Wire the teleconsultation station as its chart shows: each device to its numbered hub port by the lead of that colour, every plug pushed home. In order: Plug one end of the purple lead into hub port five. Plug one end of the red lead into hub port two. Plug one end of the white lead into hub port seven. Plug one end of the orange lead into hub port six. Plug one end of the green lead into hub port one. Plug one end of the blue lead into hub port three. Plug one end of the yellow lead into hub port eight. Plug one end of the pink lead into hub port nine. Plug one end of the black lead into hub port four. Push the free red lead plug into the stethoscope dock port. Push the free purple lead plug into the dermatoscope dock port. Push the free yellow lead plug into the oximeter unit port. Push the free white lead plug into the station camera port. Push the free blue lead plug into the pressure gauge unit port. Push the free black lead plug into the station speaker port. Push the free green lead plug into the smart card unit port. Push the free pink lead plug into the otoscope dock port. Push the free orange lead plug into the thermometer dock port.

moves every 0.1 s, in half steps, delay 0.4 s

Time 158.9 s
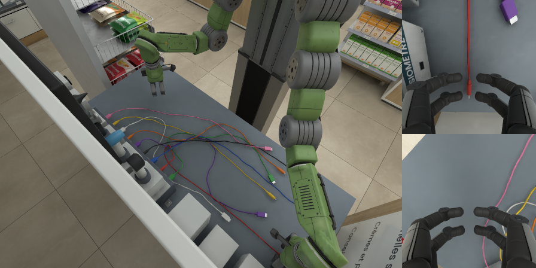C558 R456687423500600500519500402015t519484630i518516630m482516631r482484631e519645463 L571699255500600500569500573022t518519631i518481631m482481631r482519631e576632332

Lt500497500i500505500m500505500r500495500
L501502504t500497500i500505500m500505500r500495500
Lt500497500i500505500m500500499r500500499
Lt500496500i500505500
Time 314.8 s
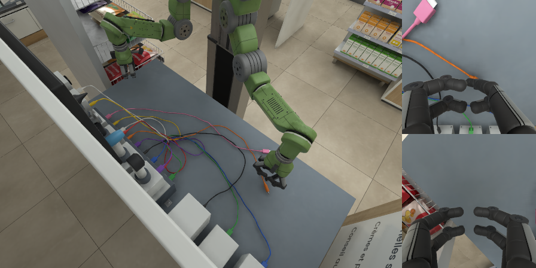C558 R419687450500600500520500402015t519484630i518516630m482516631r482484631e480650489 L567694319488598487573499432000t500501647i518488608m482489608r482511608e547630400

hold
L501498502
hold
L501500502
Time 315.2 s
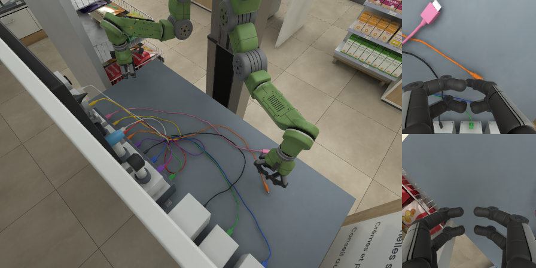C558 R419687450500600500520500402015t519484630i518516630m482516631r482484631e480650489 L567691319488598487573500432000t500500647i518488608m482489608r482511608e547630400

hold
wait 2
Lt501504501i500500504m500499504r500501504
Lt505519506i500491521m500490521r500510521
Lt510544507i500467537m500467537r500534537
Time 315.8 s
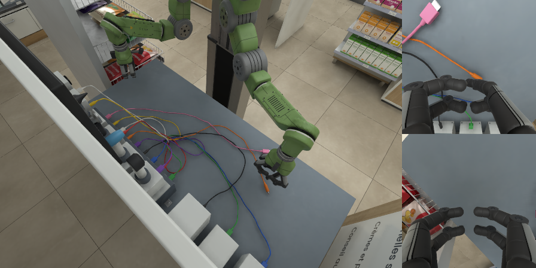C558 R419687450500600500520500402015t519484630i518516630m482516631r482484631e480650489 L567692319488598487573500432000t500500647i518488608m482489608r482511608e547630399

Lt514558501i500451533m500451532r500550533
Lt512547496i500449516m500449515r500551516
Li500468502
Lt504515495i500485498r500514498
Lm500495499r500504499
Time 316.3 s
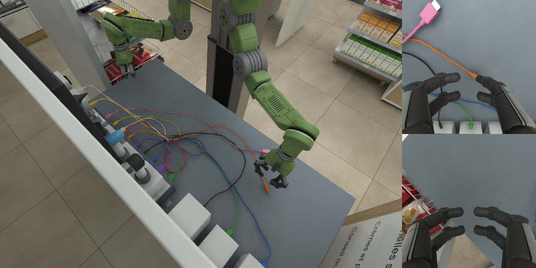C558 R419687450500600500520500402015t519484630i518516630m482516631r482484631e480650489 L567692319488598487573500432047t507532654i518469639m482469640r482531639e547630399

hold
L501496504500494500500t501496499i500505500m500506500r500495500
L500492510502482499500t501489500i500511500m500512500r500489500
L499488514502470499500t500488500i500511500m500512500r500489500
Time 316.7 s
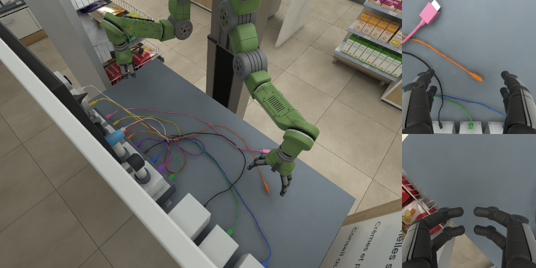C558 R419687450500600500520500402015t519484630i518516630m482516631r482484631e480650489 L567692319488598487573500432126t517571648i518427647m482427647r482573647e547630399

L498484517502464499500t500491499i500510499m500511499r500490499
L500486518503464500500t500494499i500510499m500511499r500490499
L500486518504464499500t500495500i500511500m500511500r500489500
L500490518503464497500t500495500i500512500m500513499r500488500
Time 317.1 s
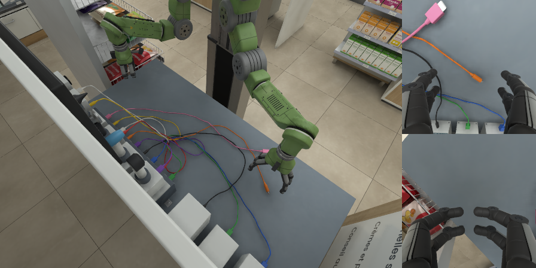C558 R419687450500600500520500402015t519484630i518516630m482516631r482484631e480650489 L567691320490599487579500438114t519565647i518435647m482436647r482565647e547630400

L501494520502462499500t500493500i500512497m500513494r500488496
L499498521503462500500t500492500i500512493m500513490r500488492
L501500523503464500500t500491500i500513487m500513486r500487486e494498515
L499500521503464500500t500491497i500512487m500511490r500488488e494496515
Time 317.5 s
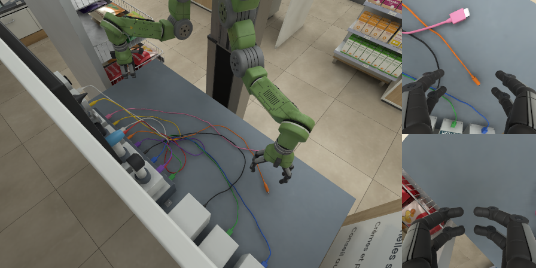C558 R419687450500600500520500402015t519484630i518516630m482516631r482484631e480650489 L567688324495599487592500461093t518556647i518447647m482449646r482552647e545630404

L501500523504464499500t500491493i500511491m500510494r500489492
L501500523504464499500t500491489i500510496m500509498r500490497
L498500523503462500500t500488487i500506499m500506499r500494499
L499498521503462500500t500489491i500505500r500495500
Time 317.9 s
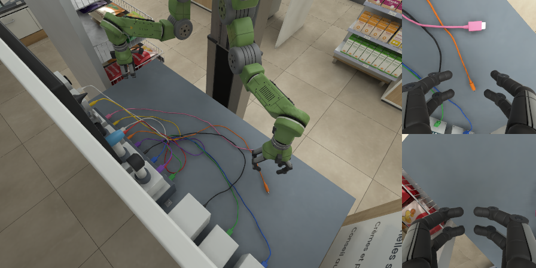C558 R419687450500600500520500402015t519484630i518516630m482516631r482484631e480650489 L567688328498599487599500488065t518546646i518465637m482468634r482534636e544631409

L499498521504464502500t500491495
L501500523504464502500t500492499m500501500
L502500522501464502500t500498498i500507497m500507497r500493497
L501500523503462500500t500499500i500501500m500501500r500500499
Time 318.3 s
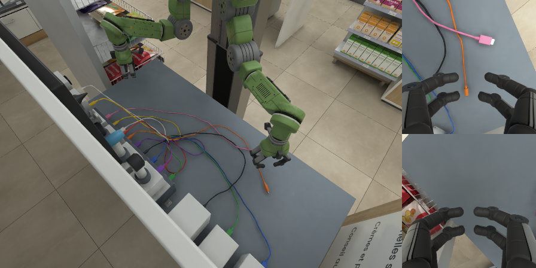C558 R419687450500600500520500402015t519484630i518516630m482516631r482484631e480649489 L567688333502599490599500516040t518531633i518476631m482477630r482524631e543631412

L499500521504462502500t500499500i500502499m500502500r500498499
L499500521503464503500t500498501i500497501m500497502r500503501
L501502520501464502500r500502501
L501506520503464500500
